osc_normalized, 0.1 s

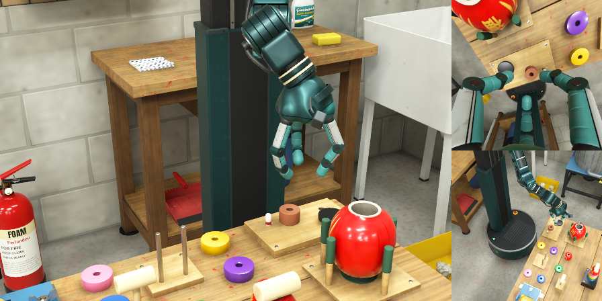R 524 -139 145, 0 0 -100, -69 -72 0, 50, tips 0 -33 153, 29 16 152, -29 17 152. Base. Camera 1359 -576 604, -86 30 -42, 34 94 -2

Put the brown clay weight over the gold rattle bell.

[-0.043, -0.009, -0.101, 0.001, 0.002, 0.097, 0.33, 0.000, 0.000, 0.000, 0.000, 0.000, 0.000, 0.000, 0.000, 0.000, 0.000, 0.000, 0.000]
